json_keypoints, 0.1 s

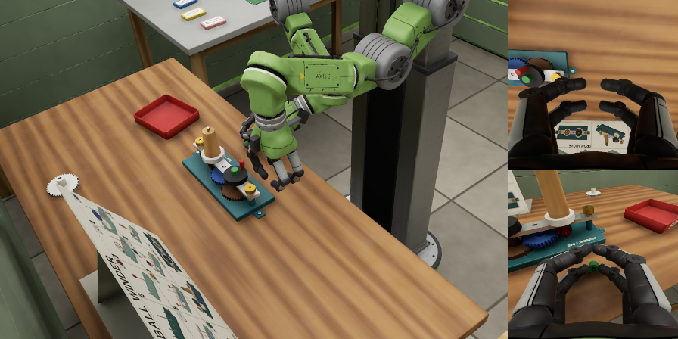R 356 -77 886, 86 -36 -37, -38 -92 0, 0, tips 18 -9 144, 18 7 143, -18 15 146, -18 -14 146. L 457 203 999, 0 0 -100, -1 100 0, 18, tips 18 17 131, 18 -17 130, -18 -17 130, -18 17 130. Base. Camera 907 908 1780, -37 -65 -67, -82 57 -10
{"right": {"points": [253.3, -34.4, 929.7, 360.3, -68.0, 885.9, 352.6, -86.5, 885.9], "thumb": [18.4, -8.8, 144.0], "index": [18.4, 6.8, 143.1], "middle": [-18.4, 14.6, 146.0], "ring": [-18.4, -14.3, 146.2]}, "left": {"points": [457.7, 203.3, 1118.8, 457.2, 222.1, 998.8, 457.7, 184.5, 998.8], "thumb": [18.1, 16.8, 130.7], "index": [18.4, -16.9, 130.1], "middle": [-18.4, -16.6, 130.2], "ring": [-18.4, 16.6, 130.2]}, "base": [0.0, 0.0, 0.000]}

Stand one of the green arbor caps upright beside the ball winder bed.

{"right": {"points": [253.5, -33.6, 924.2, 360.5, -67.1, 880.4, 352.7, -86.0, 880.4], "thumb": [18.4, -8.5, 144.4], "index": [18.4, 6.9, 143.4], "middle": [-18.4, 6.5, 143.1], "ring": [-18.4, -6.2, 143.2]}, "left": {"points": [457.4, 203.4, 1118.8, 457.0, 222.1, 998.8, 457.6, 184.7, 998.8], "thumb": [18.1, 16.7, 130.2], "index": [18.4, -17.1, 130.2], "middle": [-18.4, -16.9, 130.4], "ring": [-18.4, 16.7, 130.3]}, "base": [0.1, 0.0, 0.000]}
